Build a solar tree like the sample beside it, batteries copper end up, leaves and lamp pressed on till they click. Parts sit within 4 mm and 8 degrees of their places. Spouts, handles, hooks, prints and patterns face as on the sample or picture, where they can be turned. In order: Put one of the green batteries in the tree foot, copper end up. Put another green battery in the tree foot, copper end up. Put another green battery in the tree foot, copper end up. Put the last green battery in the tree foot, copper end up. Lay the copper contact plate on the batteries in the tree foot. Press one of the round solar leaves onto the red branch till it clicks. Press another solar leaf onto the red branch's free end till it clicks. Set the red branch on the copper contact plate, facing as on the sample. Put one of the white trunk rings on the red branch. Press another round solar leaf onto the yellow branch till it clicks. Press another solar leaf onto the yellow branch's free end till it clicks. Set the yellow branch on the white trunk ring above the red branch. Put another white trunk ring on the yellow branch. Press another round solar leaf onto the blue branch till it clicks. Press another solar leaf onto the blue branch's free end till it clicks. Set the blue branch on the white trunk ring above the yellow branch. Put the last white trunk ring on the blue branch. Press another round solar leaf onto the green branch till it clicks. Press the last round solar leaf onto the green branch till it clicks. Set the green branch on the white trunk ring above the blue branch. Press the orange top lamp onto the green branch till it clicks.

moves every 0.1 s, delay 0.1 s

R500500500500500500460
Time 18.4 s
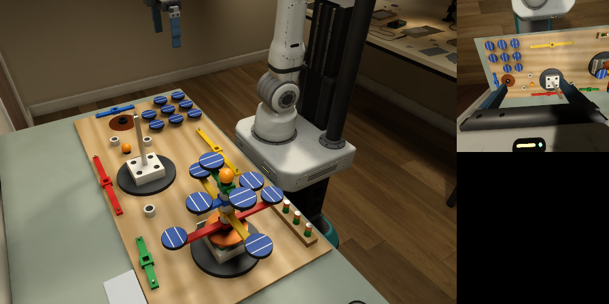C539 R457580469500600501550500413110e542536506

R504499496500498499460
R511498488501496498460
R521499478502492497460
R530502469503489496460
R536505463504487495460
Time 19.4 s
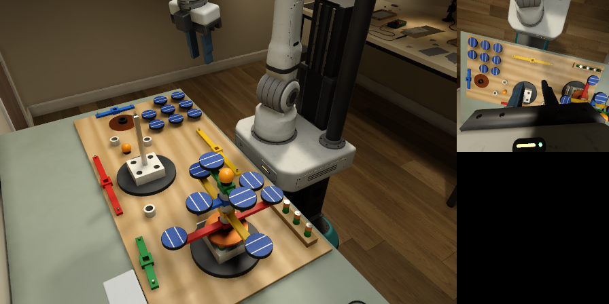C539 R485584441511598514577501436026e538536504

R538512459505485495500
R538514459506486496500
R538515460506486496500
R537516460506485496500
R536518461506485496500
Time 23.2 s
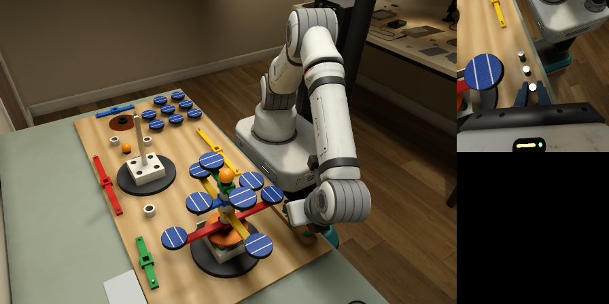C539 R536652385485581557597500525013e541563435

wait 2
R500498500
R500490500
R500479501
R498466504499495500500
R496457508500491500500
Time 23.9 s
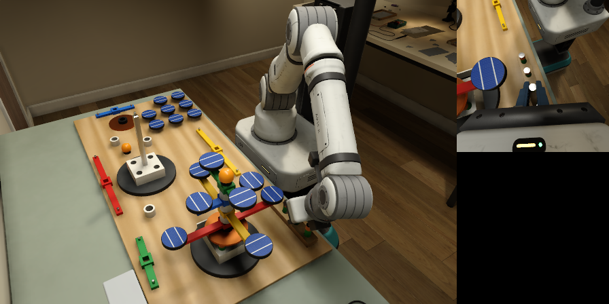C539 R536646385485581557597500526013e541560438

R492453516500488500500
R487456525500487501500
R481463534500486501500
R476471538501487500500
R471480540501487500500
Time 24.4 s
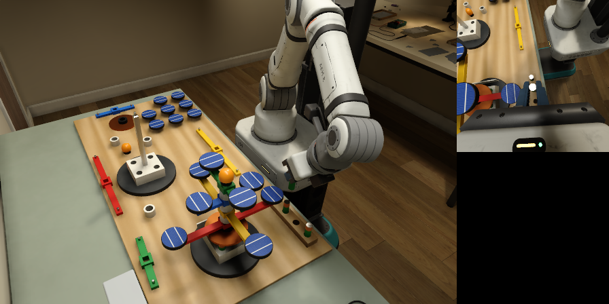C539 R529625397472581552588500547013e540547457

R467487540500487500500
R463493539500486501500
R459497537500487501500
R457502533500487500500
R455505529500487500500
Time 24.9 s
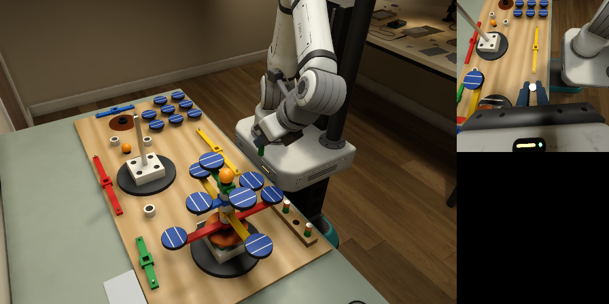C539 R511620416461581544575500566013e537539480

R452507525500486501500
R450509521500486501500
R449511517500486500500
R447512512500487500500
R446513508500487501500
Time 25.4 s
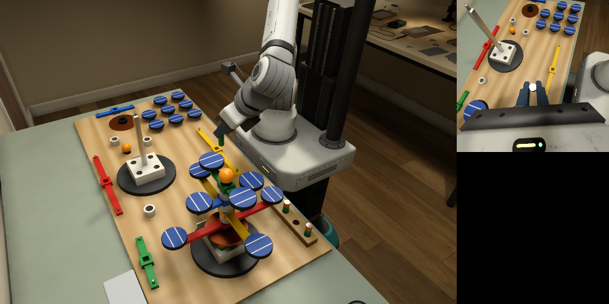C539 R486625428452581534557499582013e534537491

R446514504500487501500
R446515500500486501500
R447515496500486501500
R453514494500488501500
R460512492499490500500
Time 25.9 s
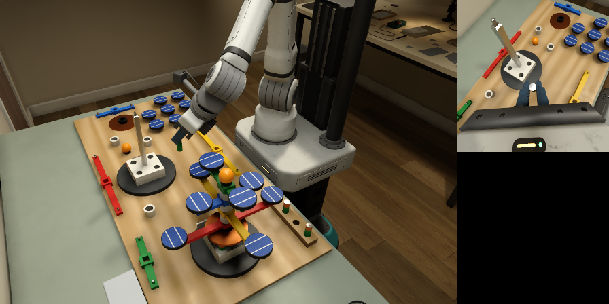C539 R459632429445581522536499593013e528538487

R470510492499492500500
R479508493499495500500
R489505496500497501500
R496502498
hold
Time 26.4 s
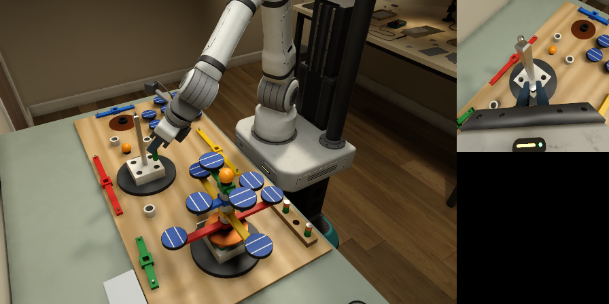C539 R447636427443581516526499597013e524539484

hold
R501507499
R502514498
R501514498
R500510499
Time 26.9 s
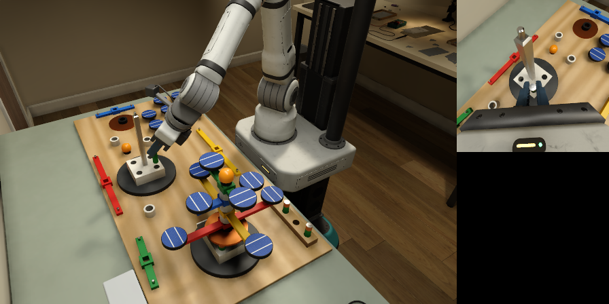C539 R448640426443581516526500597013e523539481

R500508500
R500510500
R500513500
R500516500
R500514500
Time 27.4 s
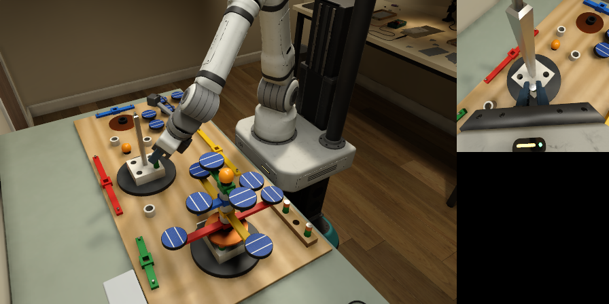C539 R448646426443581516526500597013e521541478

R500509500
R501504500
hold
hold
R500500500
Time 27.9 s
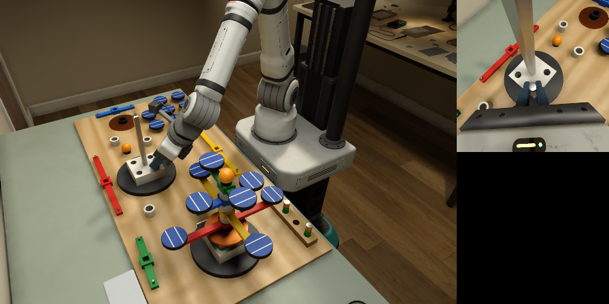C539 R448649426443580516526500597013e520541477

hold
hold
hold
R500500500500500500513
hold
hold
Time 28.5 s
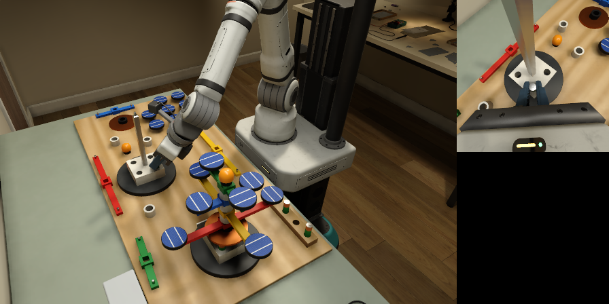C539 R448649426443581516526500597015e520541477

hold
hold
hold
R500496500
R500487500
R507478500500498500500
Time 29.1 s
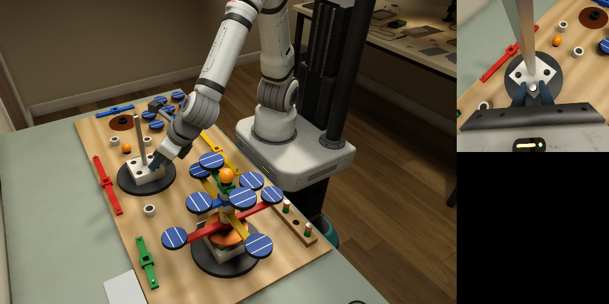C539 R448647426443581516526500597026e521541478

R523475500500492500500
R539478499500486500500
R551485496500483500500
R556491493500482499500
R557495490500481499500
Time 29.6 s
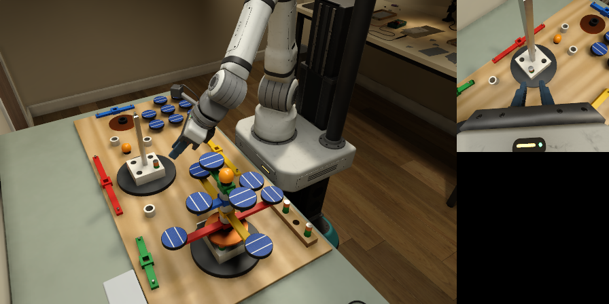C539 R467637424441581502503500600026e533536493

R557497487500481500500
R558499484500482500500
R557500481500485499500
R556501479500490499500
R555502477
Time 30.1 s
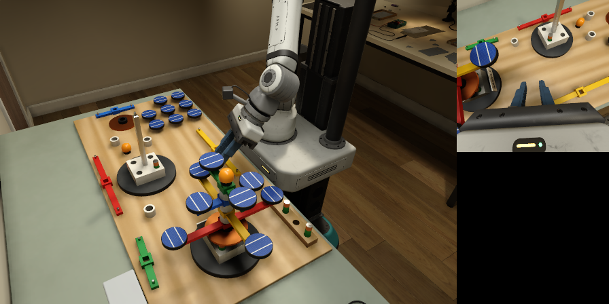C539 R497636416442581486476500597026e537536501

R554503474
R552504472
R550506469
R546507467
R538508467
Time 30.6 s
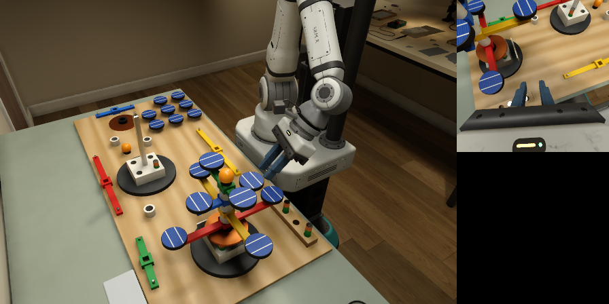C539 R523638401442580485475500597026e542537485

R527509471
R513511478
R504510486
R500505493
R500501498
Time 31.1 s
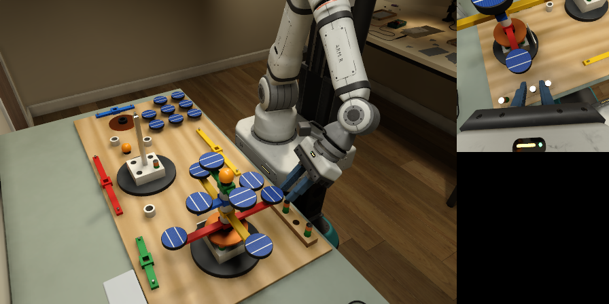C539 R530643391443581486475500597026e545541474

hold
R500500500500499500500
hold
hold
R500508501
R500515501
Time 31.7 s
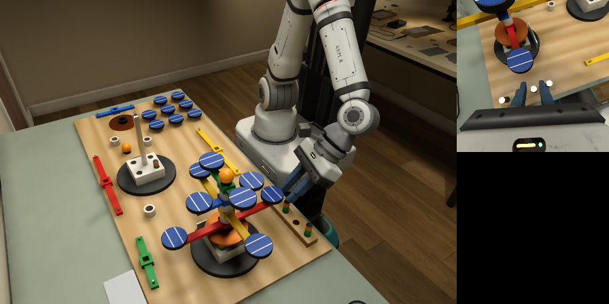C539 R530643391443581485474500597026e545541474

R500519500
R500517500
R500513500
R500508500
R500504500
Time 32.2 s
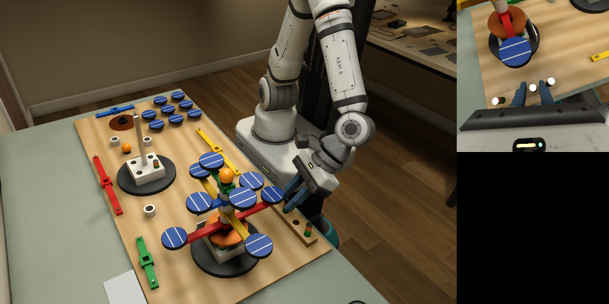C539 R530651391443581485474500597026e547542469

hold
hold
hold
R500500500500500500474
hold
hold
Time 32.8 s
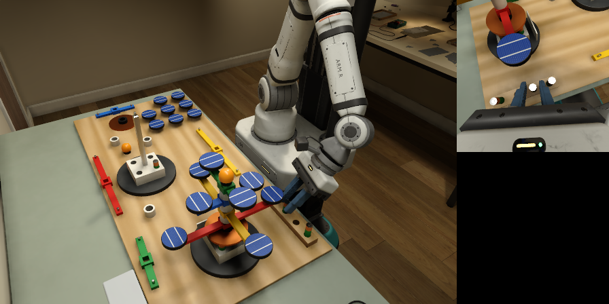C539 R530652391443581485474500597018e547543469

hold
hold
hold
R500494501
R500484501
R499472505500504500500
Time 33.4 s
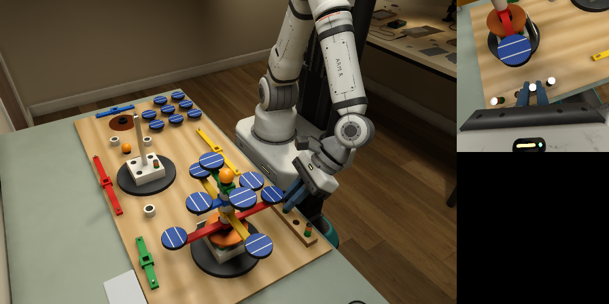C539 R530649392443581485474500597013e546542471

R496462513500510500500
R492458525500514500500
R486460537500516500500
R481466544500517500500
R475472546500517500500
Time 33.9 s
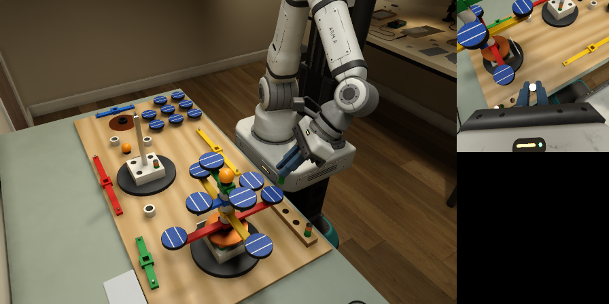C539 R525630405441581498497500600013e542537487

R469477546501517500500
R464481544501517500500
R459485538501517501500
R453488532500517501500
R448491523500517501500
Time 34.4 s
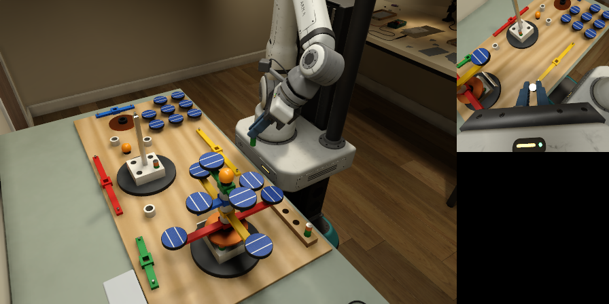C539 R506620426443581515526500596013e538536503

R444494515501517501500
R443497505501517501500
R443500497500516501500
R443503491500516501500
R444506487500516500500
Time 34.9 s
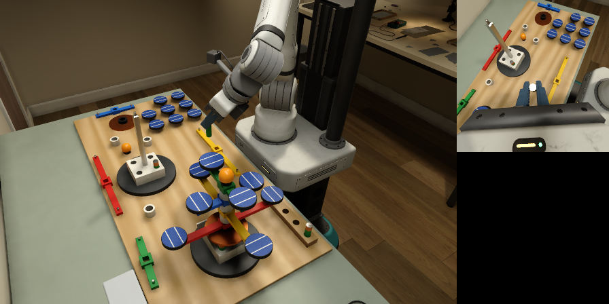C539 R477619429450581531554500584013e534536493

R446509483500517500500
R447512481500517501500
R448516481500516501500
R449520482500516501500
R454523488500515501500
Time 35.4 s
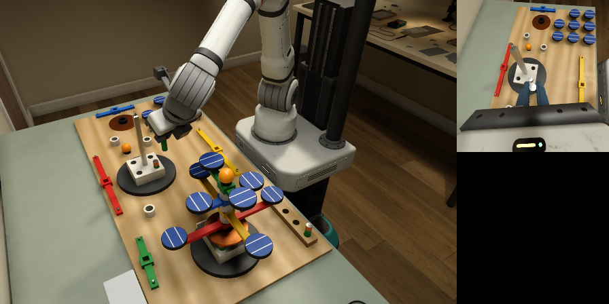C539 R451625420462581545576500565013e517544469

R462526496500513501500
R472524503500511500500
R482519508500508500500
R491512507500505500500
R497505504
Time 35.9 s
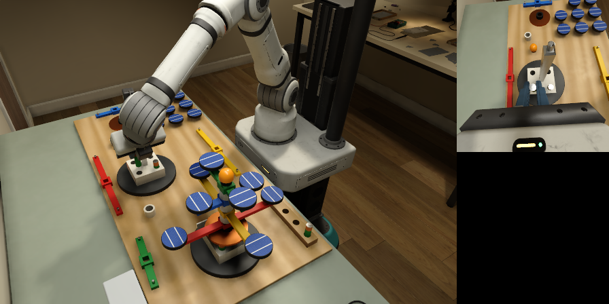C539 R438636421471581551586499550013e506551461

hold
hold
hold
R500507500
R500514500500500501500
R500514500
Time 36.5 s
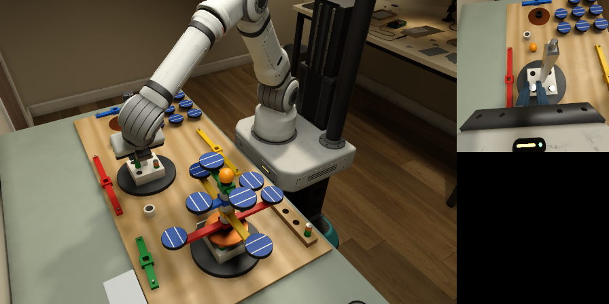C539 R438639421471581551587500550013e505552460

R500510500
R500508500
R500510500
R500514500
R500516500
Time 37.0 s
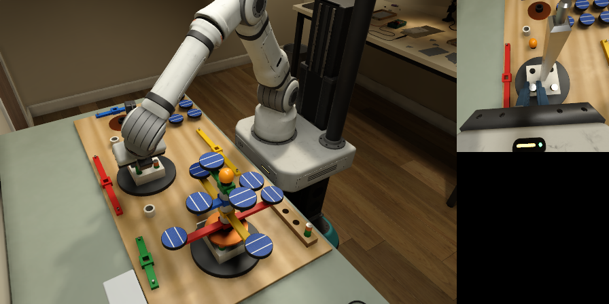C539 R438645421470581551587500550013e504554458

R500513500
R500509500
hold
hold
R500501500500500500513
hold
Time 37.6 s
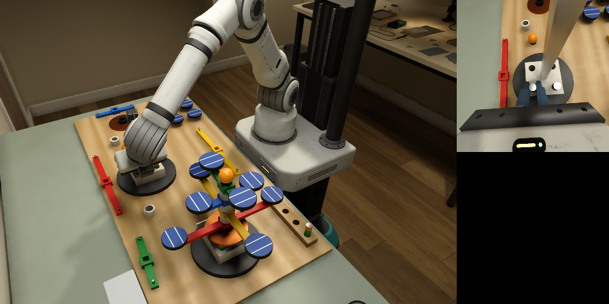C539 R438649421470581551587500550013e503555457

hold
hold
hold
hold
R500498501
R500490501
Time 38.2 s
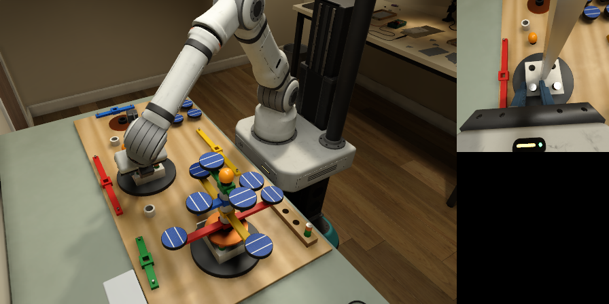C539 R438649421470581551587500550026e503555457

R502479500
R512469497500502500500
R523463494500504500500
R532461492500506500500
R538462491500506500500
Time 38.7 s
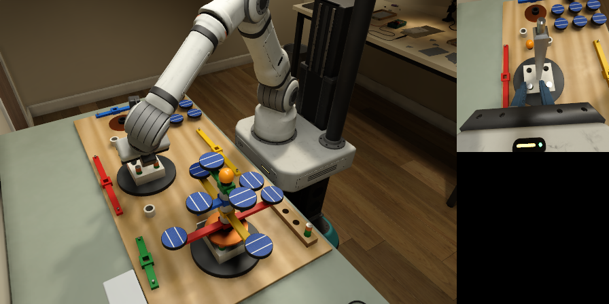C539 R444636420472581552588501547026e509550461

R542466491500506499500
R546470491500506499500
R548474490501507500500
R550478489501507500500
R551483489500506500500
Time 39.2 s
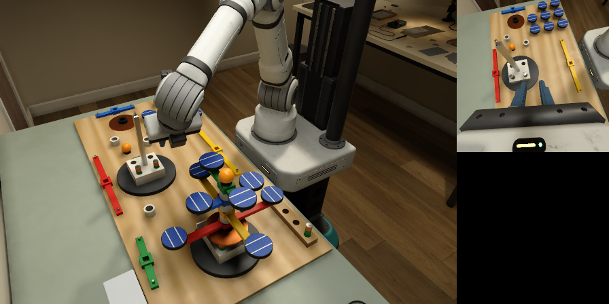C539 R467620414478580555593501537026e519546464

R553486489500506499500
R554490488500507499500
R554494487500507499500
R554498487500507500500
R554501486500506500500
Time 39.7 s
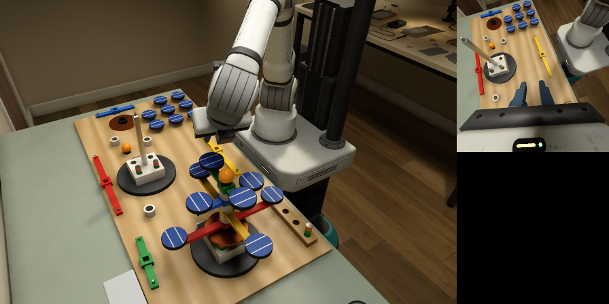C539 R494614408484581557596501526026e528545463

R553505484500506500500
R552509482500507499500
R550514480500507499500
R547519477500506499500
R542525474500506500500
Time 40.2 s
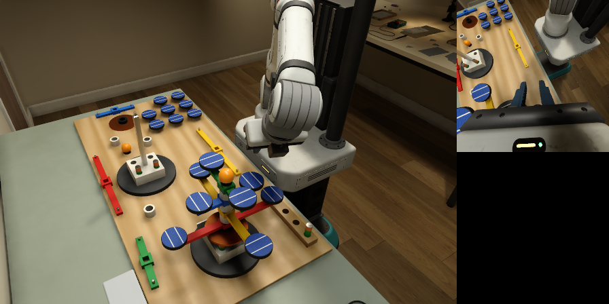C539 R521618399490581558599501516026e535549454

R537530471500507500500
R530534468500507499500
R524536467500506499500
R518534469499506500500
R514530474499505500500
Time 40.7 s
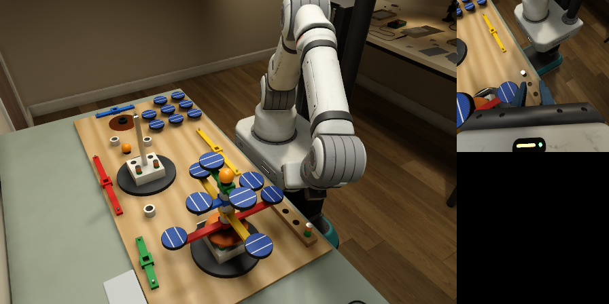C539 R537634384496580560600501505026e539561437

R510523481499504499500
R507517486
R504508492500501500500
hold
R500500500
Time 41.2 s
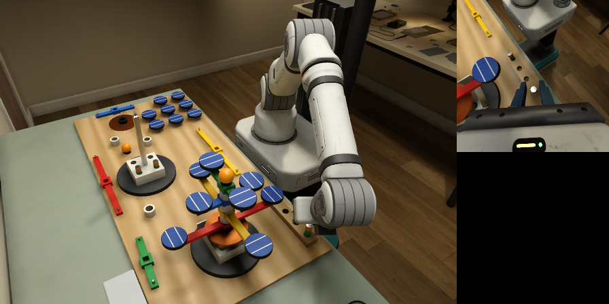C539 R541643376499580559600501500026e540568431

hold
hold
hold
R499507500
R499515500
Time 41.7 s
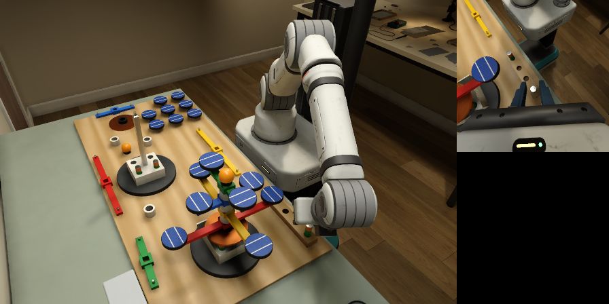C539 R541644376499581559600501500026e540568430

R500519500
R500517500
R500512500
R500508500
hold
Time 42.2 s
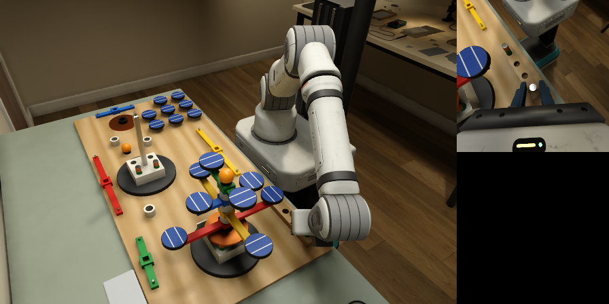C539 R541652376499580559600501500026e540570429

hold
R500500500
hold
R500500500500500500474
hold
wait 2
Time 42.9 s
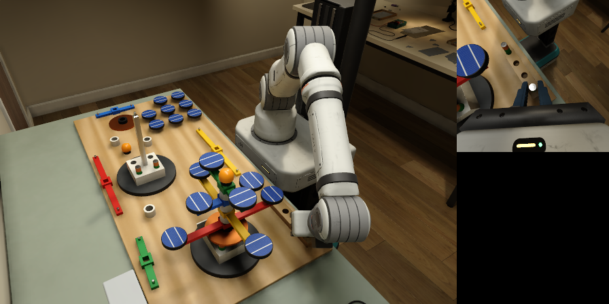C539 R541652376499581559600501500014e540570428

hold
hold
R500498501
R500490501
R499479501
R494466505
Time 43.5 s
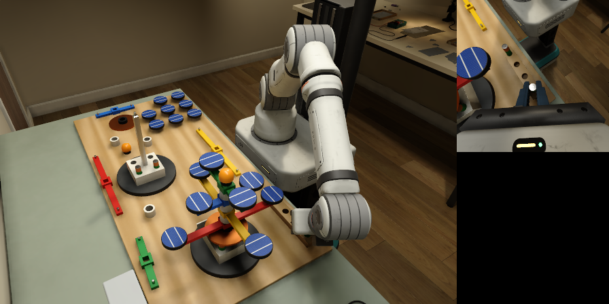C539 R541648376499581559600501500013e540569430

R489458511500501500500
R485453517500504500500
R483454522500507500500
R480457528500512500500
R479461532500516500500
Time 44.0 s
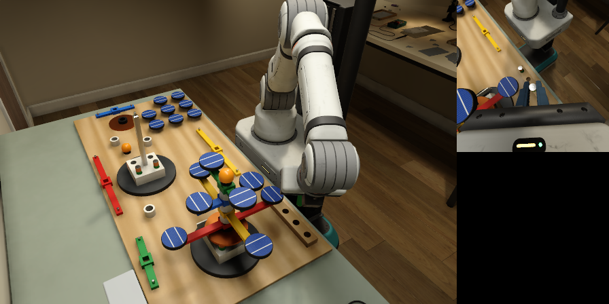C539 R533626385505581558599501490013e535557442

R477467535501519500500
R475472537501519500500
R472478539500519500500
R470481540500519500500
R468486540500519500500
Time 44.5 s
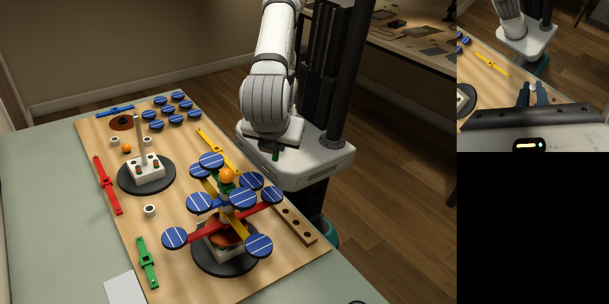C539 R520612405525581553590500457013e527545463

R467489539501518500500
R465493538501518500500
R463495537500518500500
R461498535500519500500
R460500533500519500500
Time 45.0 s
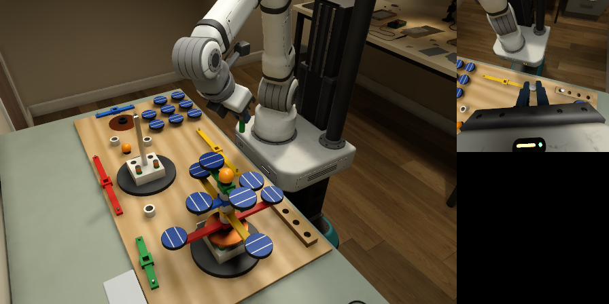C539 R501608424542581542571500429013e523540479

R458503530501518501500
R455505528501518501500
R453506525500518500500
R452507521500518500500
R450509517501518501500
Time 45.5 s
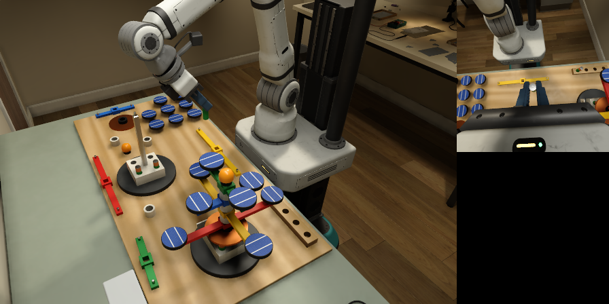C539 R479611438554580526543500410013e515540484

R449511513501519501500
R447513509500519500500
R447514504500518500500
R448516498500518501500
R449519492500519501500
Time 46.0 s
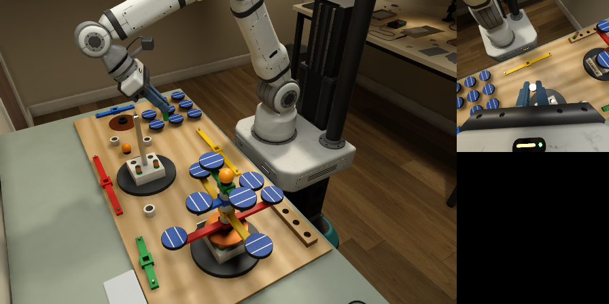C539 R452617442559581507511501401013e497547482

R452524486500519500500
R458528480500518500500
R471531476500516500500
R484530477500514501500
R495526482500511501500
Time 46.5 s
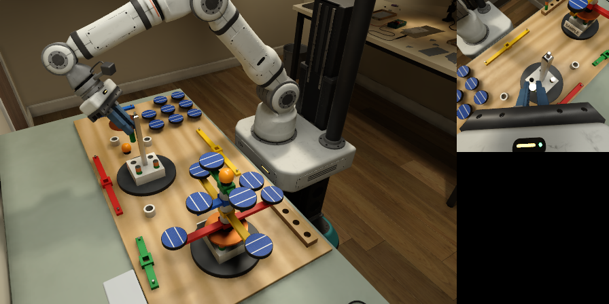C539 R434632433558580490481501402013e481558478

R502519488500508501500
R503510494
hold
hold
hold
R500506500
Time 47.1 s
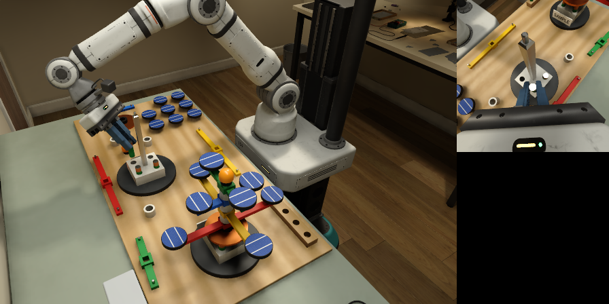C539 R434637430557581486474501403013e481558477

R500512499
R500513499
R501509500
R501509500499501500500
R500510500
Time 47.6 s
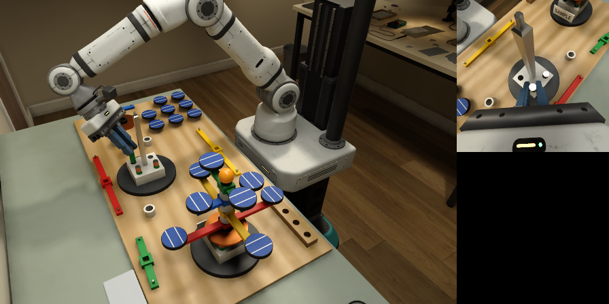C539 R434642430557581486474501403013e479559476

R500513500
R500516500
R500514500
R500509500
hold
